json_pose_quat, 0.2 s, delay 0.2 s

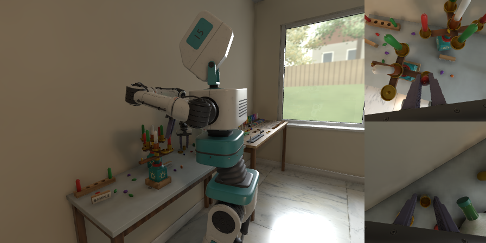R 557 -554 29, 10 -12 -99, -76 -65 0, 44. L 378 -49 264, 30 5 -95, 19 -98 1, 19. Base. Camera -243 877 528, 49 -86 -16, -87 -48 -4
{"right": {"position": [0.557, -0.554, 0.029], "rotation": [0.032, 0.905, -0.419, 0.071], "gripper": 0.044}, "left": {"position": [0.378, -0.049, 0.264], "rotation": [0.012, -0.984, -0.092, -0.154], "gripper": 0.019}, "base": [0.000, 0.000, 0.000]}

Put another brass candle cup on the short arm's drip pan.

{"right": {"rotation": [0.031, 0.905, -0.419, 0.072], "gripper": 0.000}, "left": {"position": [0.380, -0.049, 0.244], "gripper": 0.014}}
